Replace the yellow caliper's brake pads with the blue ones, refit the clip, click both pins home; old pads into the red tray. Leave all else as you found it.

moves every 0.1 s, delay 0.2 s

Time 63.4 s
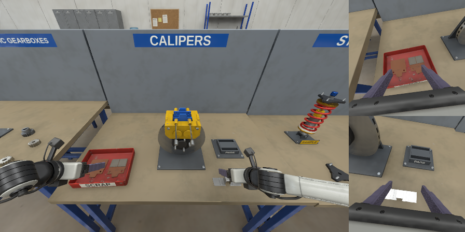C535 R566648332501580560600500499100e623563257 L408626330501577564600500498099e362559228

R498517498e496514499
R499511499e498515494
R501506500e499510495
hold
R500500500
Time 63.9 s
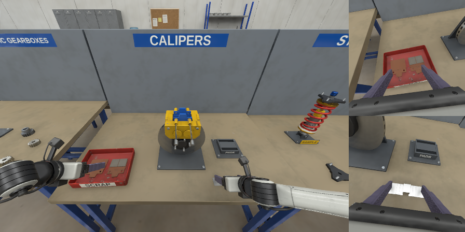C535 R563655329501580560600500499100e622569256 L408626330501577564600500498099e362559228

hold
R500500500500500500460
R500500500500500500460
R500500500500500500460
hold
R500500500500500500460
R500500500500500500460
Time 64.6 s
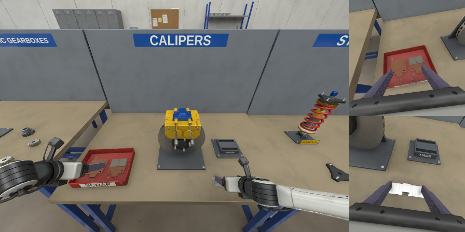C535 R563655329501580560600500499083e622569256 L408626330501577564600500498099e362559228

R500500500500500500460
R500500500500500500460
R500500500500500500460
R500500500500500500466
hold
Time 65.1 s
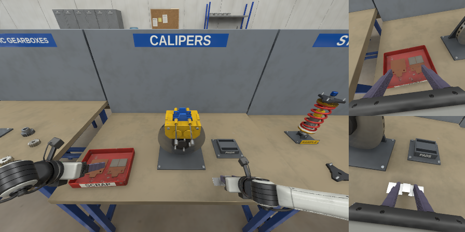C535 R563655329501580560600500499025e622569256 L408626330501577564600500498099e362559228

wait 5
R500495500
R500489500
R499479501
R499469502
R500459507
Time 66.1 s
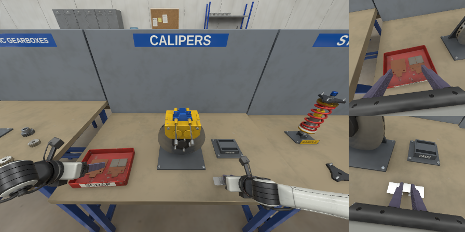C535 R563652329501580560600500499025e623567255 L408626330501577564600500498099e362559228

R501454511
R500452513
R499451514e500481506
R500451515e499481507
R500452514e499483506
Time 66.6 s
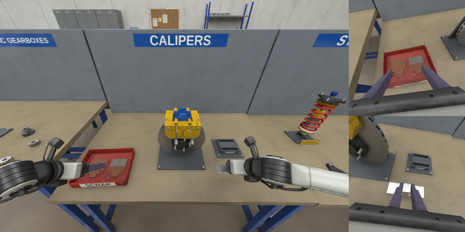C535 R563628334501580560600500499025e625557256 L408626330501577564600500498099e362559228

R500452514e498483507
R499451515e495484510
R495451516
R491453517
R486456519
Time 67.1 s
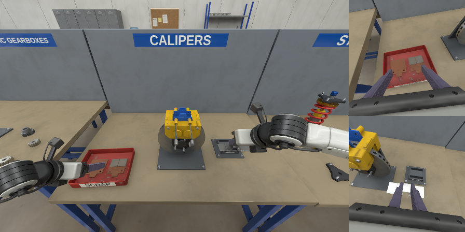C535 R563600342501580560600500499025e624548260 L408626330501577564600500498099e362559228

R480458520
R473463520
R467469521
R461477521
R457483520e462486529
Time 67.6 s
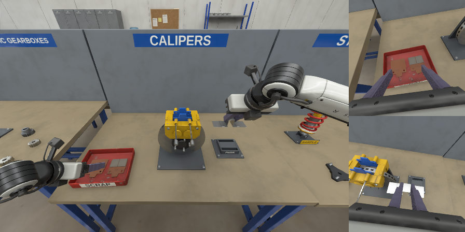C535 R551578353501580560600500499025e611541276 L408626330501577564600500498099e362559228

R455490519
R453495518
R453500517500500500500
R454502515
R460502513
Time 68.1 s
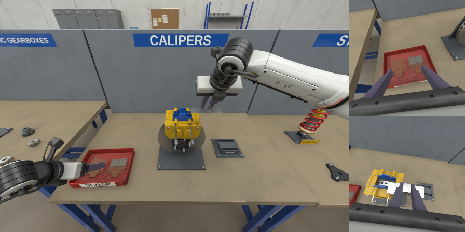C535 R527571364501580560600500498025e588535291 L408626330501577564600500498099e362559228

R468501511
R478501507
R487501504
R494500502
hold
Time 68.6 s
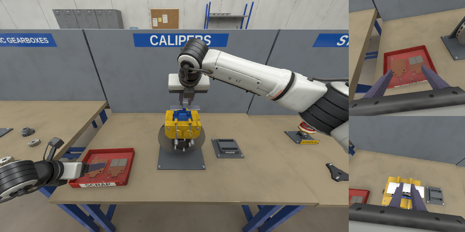C535 R509572370501580559600499498025e572535295 L408626330501577564600500498099e362559228

hold
hold
R500503500501500500500
R500507500
R501511500
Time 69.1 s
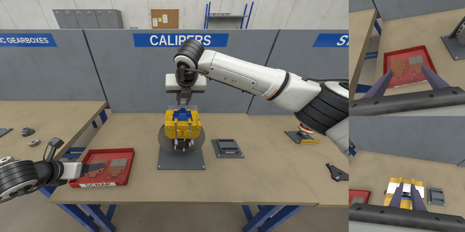C535 R508573370501580560600500499025e572535295 L408626330501577564600500498099e362559228

R501514500
R500515500501500500500
R500515500
R500515499
R500513499
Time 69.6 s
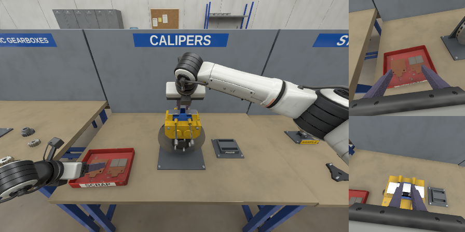C535 R508580370501579561600500499025e573539295 L408626330501577564600500498099e362559228

R500511500
R500508500
R500504500
hold
hold
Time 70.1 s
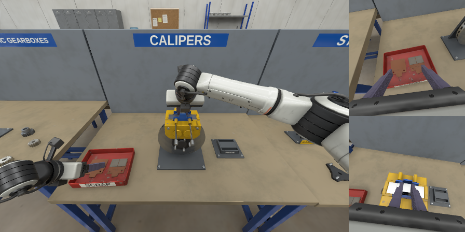C535 R508586370501579561600500499025e574542295 L408626330501577564600500498099e362559228

R500501500499500500515
hold
R500501500500500500500
hold
hold
hold
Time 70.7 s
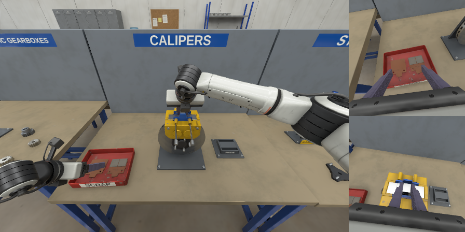C535 R508586370501579561600500499031e574542296 L408626330501577564600500498099e362559228

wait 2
R500496497
R500492494
R500485488
R500480482
R498482475
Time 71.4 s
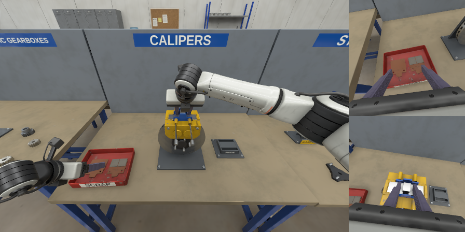C535 R508583368501579561600500499040e575540295 L408626330501577564600500498099e362559228

R495488469
R493497462
R491504457
R490506454e499497500
R490507453500500500500e495498501
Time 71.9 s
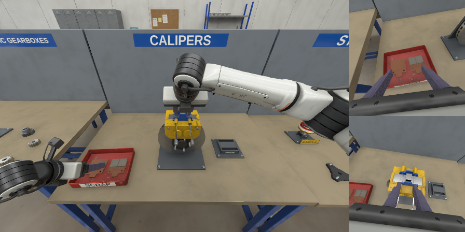C535 R506577351501579561600500499040e577538294 L408626330501577564600500498099e362559228

R491508458
R492511465501500500500e492498502
R494518477503500499500e492493501
R496522488504500499500e493499501
R499522496504500500500
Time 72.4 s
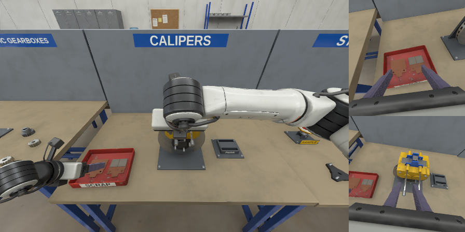C535 R501583329501577563600500499040e574536295 L408626330501577564600500498099e362559228

R500520500504500500500
R500516501503500500500
R499511501502500500500
R500505501
hold
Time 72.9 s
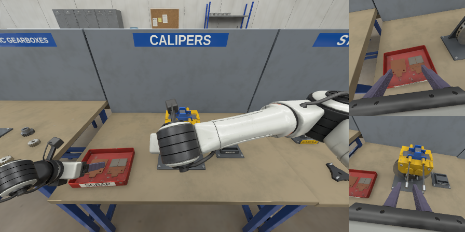C535 R500592327501572569600500499040e573540296 L408626330501577564600500498099e362559228

hold
hold
R500500500500500500461
hold
hold
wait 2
